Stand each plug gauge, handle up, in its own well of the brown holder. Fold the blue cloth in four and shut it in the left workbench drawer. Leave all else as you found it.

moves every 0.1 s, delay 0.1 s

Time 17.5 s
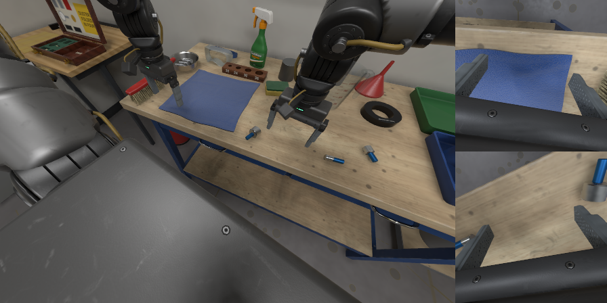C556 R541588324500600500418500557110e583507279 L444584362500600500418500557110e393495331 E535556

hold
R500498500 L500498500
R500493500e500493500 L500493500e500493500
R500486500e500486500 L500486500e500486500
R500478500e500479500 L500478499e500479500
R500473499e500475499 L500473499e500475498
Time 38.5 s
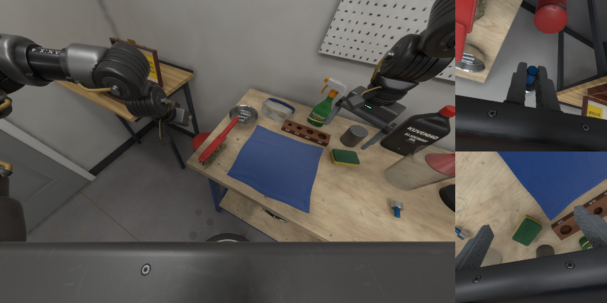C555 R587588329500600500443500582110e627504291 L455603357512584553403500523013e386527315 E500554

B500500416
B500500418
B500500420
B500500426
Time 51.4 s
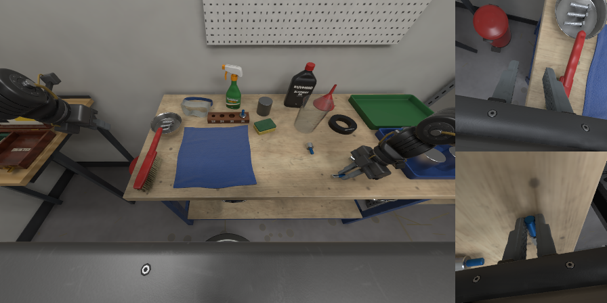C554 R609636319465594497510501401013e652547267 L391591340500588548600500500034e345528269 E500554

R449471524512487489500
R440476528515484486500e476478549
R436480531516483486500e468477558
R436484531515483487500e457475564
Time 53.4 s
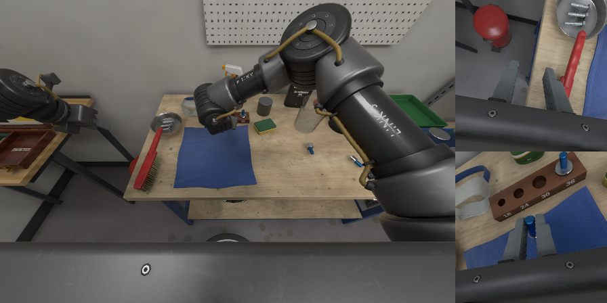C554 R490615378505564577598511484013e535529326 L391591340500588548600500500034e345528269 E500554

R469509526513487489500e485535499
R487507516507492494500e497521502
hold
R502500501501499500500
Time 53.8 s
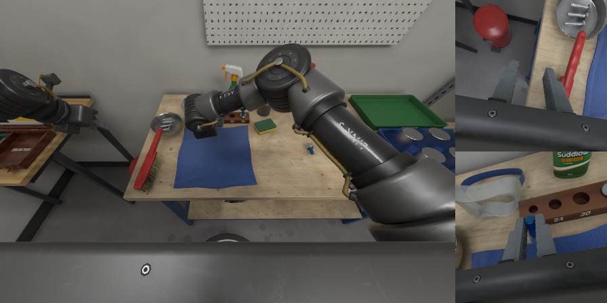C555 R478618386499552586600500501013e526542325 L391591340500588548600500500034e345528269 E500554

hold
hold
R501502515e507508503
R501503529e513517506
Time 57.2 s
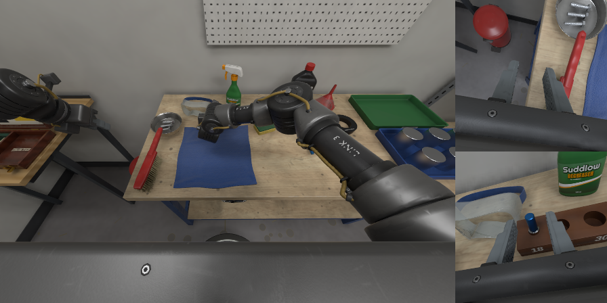C554 R479622397498535594600503501040e537562328 L391591340500588548600500500034e346528269 E500554

R528488454497507536500
R537496454494509543500
R541499455492509545500
R544502457489509544500
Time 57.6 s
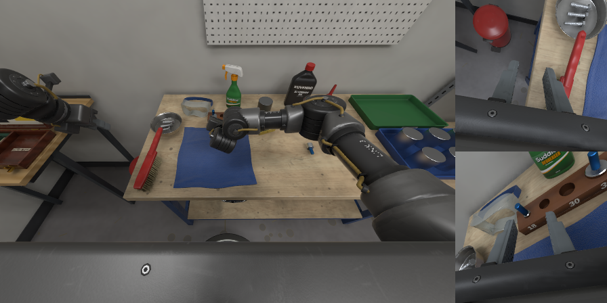C555 R491618378488539591584552489040e567574329 L391591340500588548600500500034e345528269 E500554

R547503458487509543500
R551503461484510542500
R555503463482510540500e581492473
R559503465479512538500e580499465
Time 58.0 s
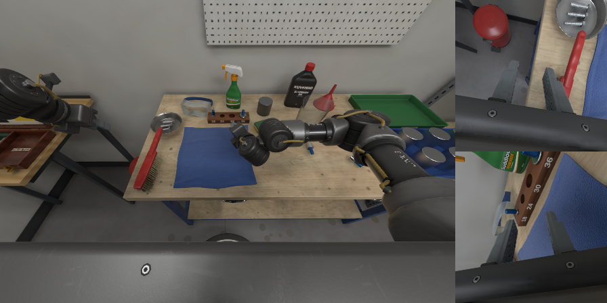C554 R507619365477545586549582471040e589577324 L391591340500588548600500500034e345528269 E500554

R563502467478513536500e579496457
R566502470476516533500e572487456
R569501473475518531500e569472453
R569500477474521528500e559462455
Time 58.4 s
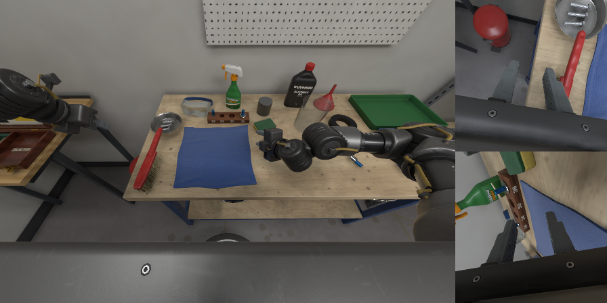C554 R531619353469556577502581442040e618575309 L391591340500588548600500500034e345528269 E500554

R571501479473524525500e552460454
R569501483474528522500e540462459
R565500486475531518500e529466467
R559500488476534516500e519470477
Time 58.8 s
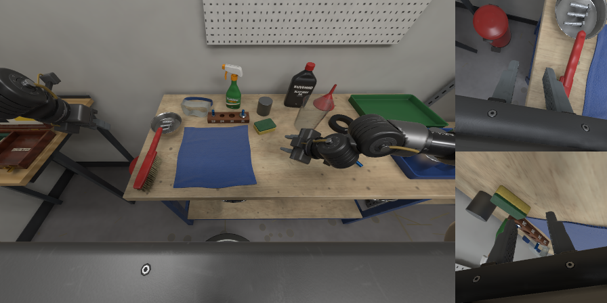C554 R557619346472570566458553426040e638562293 L391591340500588548600500500034e345528269 E500554

R554501490478535514500e511474483
R548502492480537513500
R544502493482539512500
R538503494485541513500
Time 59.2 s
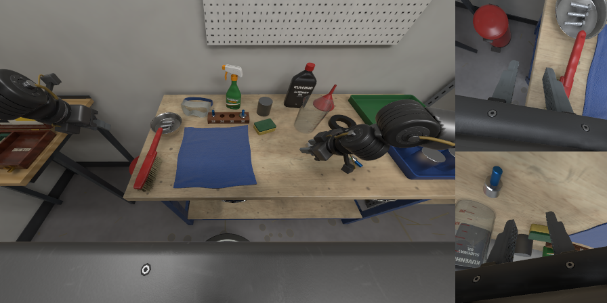C554 R576619342485582555421523444040e644552285 L391591340500588548600500500034e345528269 E500554

R533505496488541513500e500489500
R525508499491535511500
R518510502494527508500
R510509502497516504500
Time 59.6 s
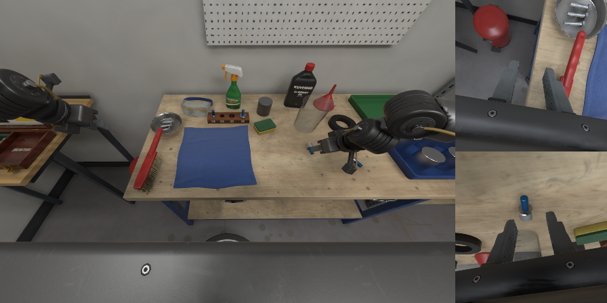C554 R588621341496588547401503487040e644548284 L391591340500588548600500500034e345528269 E500554

hold
hold
R500500500
hold
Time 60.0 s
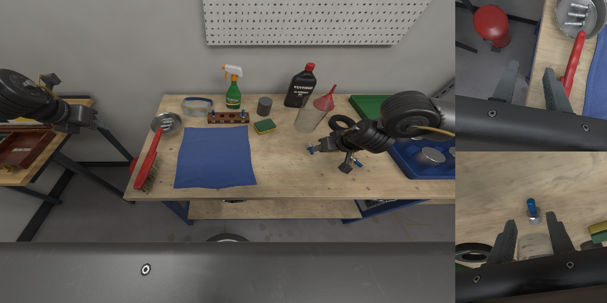C554 R589623342499589546400500496040e644549285 L391591340500588548600500500034e345528269 E500554

R500503502
R499509504500501500500
R499517508500502500500
R499524511500502500500
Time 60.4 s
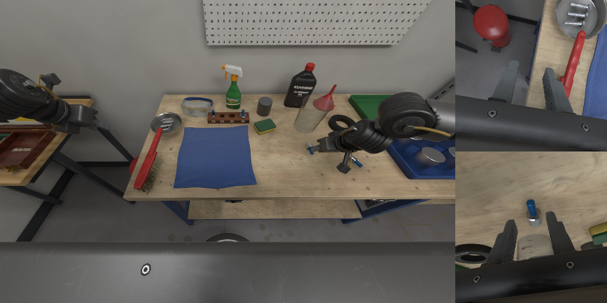C554 R589625343499589546400501497040e644550285 L391591340500588548600500500034e345528269 E500554

R500527512500502500500
R500524511
R500519509
R500513506
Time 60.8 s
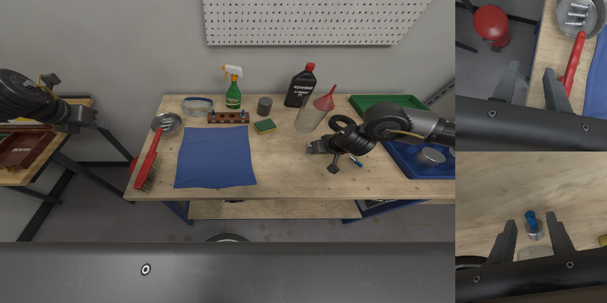C555 R589635347500589545400501499040e642555288 L391591340500588548600500500034e345528269 E500554

R500508504
hold
R500501501
hold
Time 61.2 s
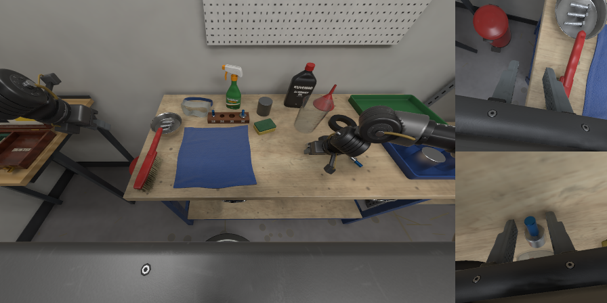C554 R589638349500589546400501499040e641557289 L391591340500588548600500500034e345528269 E500554

hold
R500500500500501500460
hold
R500500500500500500500
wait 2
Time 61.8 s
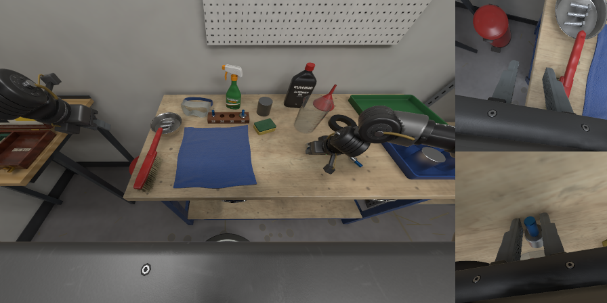C554 R589638349500589546400501500018e641557289 L391591340500588548600500500034e345528269 E500554

hold
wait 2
R498485500500499499500e499490503
R495471501500495497500e497480507
R483461508502483490500
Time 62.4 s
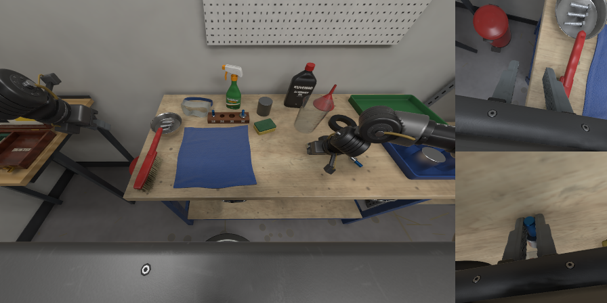C555 R589637348500589545400501499013e641556289 L391591340500588548600500500034e345528269 E500554

R472463515503471483500
R462468521504463477500e467476541
R460475524504461475500e461473543
R460482523504462475500e456466541
